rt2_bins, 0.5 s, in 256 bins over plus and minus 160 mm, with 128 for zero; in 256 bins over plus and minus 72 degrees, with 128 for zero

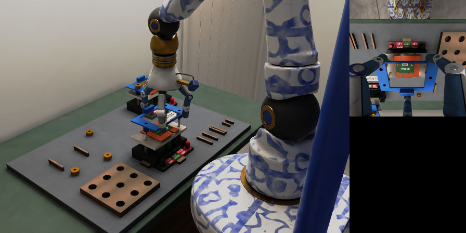R 394 -22 140, -2 0 -100, 50 87 -1, 103, tips 0 -57 147, 47 24 147, -60 34 147. Base. Camera -161 666 630, 53 -70 -48, -79 -61 2

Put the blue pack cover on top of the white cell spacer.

0 128 128 118 128 128 128 97 128 128 128 128 128 128 128 128 128 128 128 128
